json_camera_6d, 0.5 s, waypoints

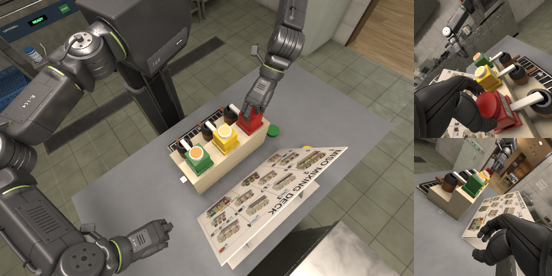R -126 248 508, 10 47 88, 83 -52 18, 22, tips 13 22 104, 20 57 105, 6 56 105, -9 34 55, -18 33 50. L 141 -87 613, 11 47 88, 63 -72 31, 46, tips 13 -10 104, 20 -68 105, 5 -68 105, -8 -34 48, -18 -34 43. Base. Camera 750, -10 -47 -88
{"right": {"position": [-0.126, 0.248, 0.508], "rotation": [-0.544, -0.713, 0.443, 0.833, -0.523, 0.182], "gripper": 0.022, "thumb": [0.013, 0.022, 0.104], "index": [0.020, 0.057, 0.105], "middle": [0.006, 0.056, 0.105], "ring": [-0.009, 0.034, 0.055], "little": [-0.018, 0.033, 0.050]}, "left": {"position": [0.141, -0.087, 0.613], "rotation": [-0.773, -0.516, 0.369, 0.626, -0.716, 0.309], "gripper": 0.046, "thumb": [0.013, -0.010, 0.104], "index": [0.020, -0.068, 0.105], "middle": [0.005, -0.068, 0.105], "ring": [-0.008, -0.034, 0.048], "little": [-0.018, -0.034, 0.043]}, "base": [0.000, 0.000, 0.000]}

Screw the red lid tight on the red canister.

{"right": {"position": [-0.126, 0.249, 0.508], "rotation": [-0.543, -0.713, 0.443, 0.834, -0.520, 0.185], "gripper": 0.022, "thumb": [0.013, 0.022, 0.104], "index": [0.020, 0.057, 0.105], "middle": [0.006, 0.056, 0.105], "ring": [-0.009, 0.034, 0.055], "little": [-0.018, 0.033, 0.049]}, "left": {"position": [0.141, -0.087, 0.613], "rotation": [-0.294, -0.827, 0.479, 0.950, -0.308, 0.052], "gripper": 0.032, "thumb": [0.013, -0.034, 0.099], "index": [0.019, -0.055, 0.103], "middle": [0.005, -0.055, 0.102], "ring": [-0.008, -0.035, 0.047], "little": [-0.018, -0.034, 0.043]}, "base": [0.000, 0.000, 0.001]}
